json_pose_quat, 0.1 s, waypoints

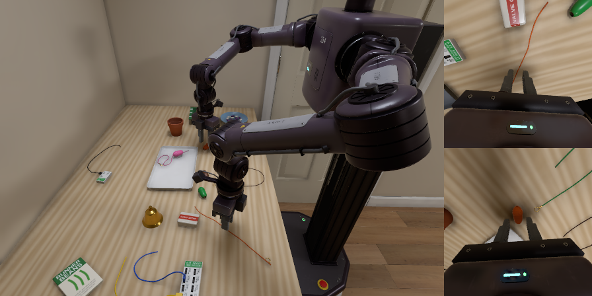R 487 -93 842, 0 0 -100, -85 53 0, 36. L 386 321 839, 0 0 -100, -37 -93 0, 20. Base. Camera 400 776 1404, 2 -83 -56, -100 -4 3
{"right": {"position": [0.487, -0.093, 0.842], "rotation": [0.002, 0.483, -0.876, -0.002], "gripper": 0.036}, "left": {"position": [0.386, 0.321, 0.839], "rotation": [0.000, 0.982, -0.188, 0.002], "gripper": 0.020}, "base": [0.000, 0.000, 0.000]}

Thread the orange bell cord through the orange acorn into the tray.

{"right": {"position": [0.487, -0.092, 0.827], "rotation": [0.000, 0.483, -0.875, 0.003]}, "left": {"position": [0.386, 0.320, 0.818], "rotation": [-0.001, 0.983, -0.183, 0.001]}}
